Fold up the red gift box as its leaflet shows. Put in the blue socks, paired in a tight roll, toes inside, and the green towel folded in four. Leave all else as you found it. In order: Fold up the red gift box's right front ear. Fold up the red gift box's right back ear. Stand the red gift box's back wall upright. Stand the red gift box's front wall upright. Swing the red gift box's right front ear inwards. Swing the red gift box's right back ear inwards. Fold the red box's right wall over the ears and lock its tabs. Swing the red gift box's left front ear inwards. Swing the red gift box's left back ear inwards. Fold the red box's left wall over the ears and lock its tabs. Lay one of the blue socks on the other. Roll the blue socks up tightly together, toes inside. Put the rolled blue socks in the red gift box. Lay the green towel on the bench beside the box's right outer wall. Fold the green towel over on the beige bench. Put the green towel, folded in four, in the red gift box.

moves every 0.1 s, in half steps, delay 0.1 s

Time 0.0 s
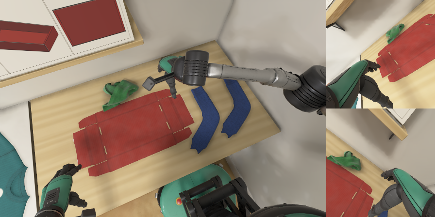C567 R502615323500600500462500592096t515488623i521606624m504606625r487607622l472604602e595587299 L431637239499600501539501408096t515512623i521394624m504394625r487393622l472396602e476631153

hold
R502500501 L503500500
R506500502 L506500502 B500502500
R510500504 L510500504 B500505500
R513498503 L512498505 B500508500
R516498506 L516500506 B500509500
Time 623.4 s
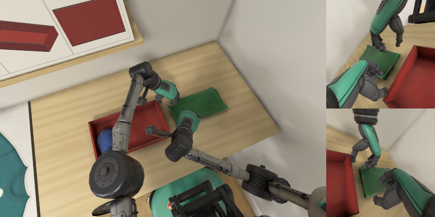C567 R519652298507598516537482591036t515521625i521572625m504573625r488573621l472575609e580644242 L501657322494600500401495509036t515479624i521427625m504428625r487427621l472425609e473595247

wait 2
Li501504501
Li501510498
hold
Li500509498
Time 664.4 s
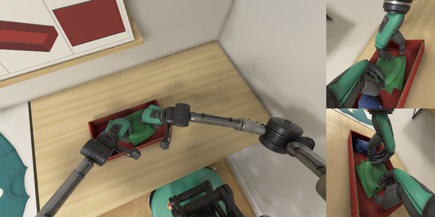C567 R484659297495600502406494535030t515524624i521569626m504570625r488570622l472571609e593623278 L460656286500600499482499402003t516458622i521439625m504440625r488443621l473441609e423585188

Ri500500499m500499500 L507502492i500508498r500501500
L502506494m501504499l500501500
L501508496t500490496m501504498
Ri499501500 L501506498m500505498
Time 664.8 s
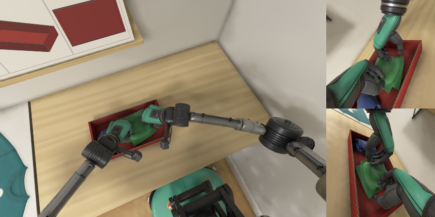C567 R484659297495600502406494535029t515524624i521569625m504569625r488570622l472571609e593623278 L461656285500600499482499402003t516458622i522440625m504440625r488444621l473442609e423586187

L501504498r500501500
hold
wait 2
Rm500501500 Lt500493497i499506498m501502499r500498501l500498500
Lt499505501i499498500m501495500r500491501l499491501
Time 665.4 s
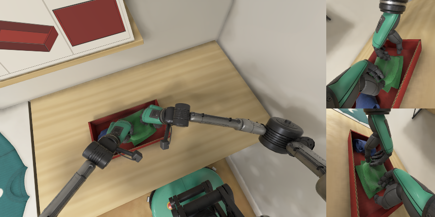C567 R484659297495600502406494535030t515524624i521569625m504569625r488570622l472571609e593623278 L461657284500600499482499402003t516458622i522440625m504441625r488445621l473442609e423586187

Ri501501501 Lt499518502i500489500m500488500r500488500l499486500
Rm499500500 Lt499521502i500488500m500487500r500485500l500489500
Lt499517501i500489500l501491499
Lt500508500i500495500r500493500l501494500
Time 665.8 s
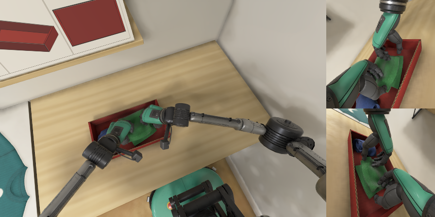C567 R484659297495600502406494535030t515524624i521569626m504570625r488570622l472571609e593623278 L461657284500600499482499402032t515475624i521429625m504429625r488430622l472429610e423586187

Lt500502500i500499500l500496500
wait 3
Rm501499500
hold
Ri500500499
hold
hold
Ri499500500 L501498498
L500498497
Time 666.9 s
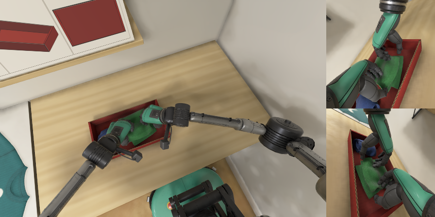C567 R484659297495600502406494535030t515524624i521569625m504569625r488570622l472571609e593623278 L461657284500600499482499402038t515480624i521427625m504426625r487426622l472424609e423586187

L500498497
L500498497
hold
hold
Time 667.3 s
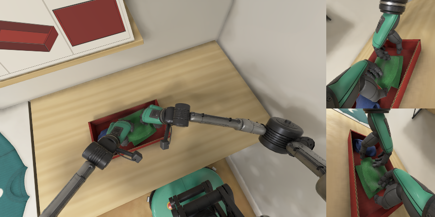C567 R484659297495600502406494535030t515524624i520569625m504569625r488570622l472571609e593623278 L461657284500600499482499402038t515480624i521427625m504426625r487426622l472424609e423586186

Ri501500501m499500501
R500496500 L502498504503496500500
R500490500 L501496508504490498500
R502482501i500501500 L499494513506486500500
R502478501m500500499 L500494516506482500500
